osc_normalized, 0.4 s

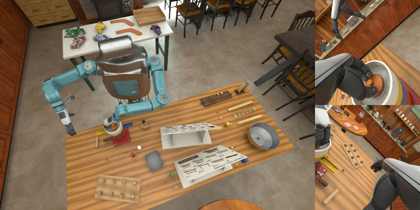R 470 -328 337, 0 0 -100, 97 26 0, 96, tips 15 -27 114, 21 120 115, 5 121 116. L 465 -93 263, -4 -3 -100, -26 97 -2, 24, tips 15 -27 124, 24 -66 125, 6 -66 125. Base. Camera 875 220 1233, -49 2 -87, 7 100 -2

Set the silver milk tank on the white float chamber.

[0.000, 0.000, 0.000, 0.000, 0.000, 0.000, -1.00, 0.000, 0.000, 0.000, 0.000, 0.000, 0.000, 0.000, 0.000, 0.000, -0.003, 0.071, 0.235, 0.008, 0.013, 0.207, 0.21, 0.005, 0.045, 0.000, 0.000, -0.046, 0.000, 0.000, -0.047, 0.004, 0.000, 0.000, 0.000]
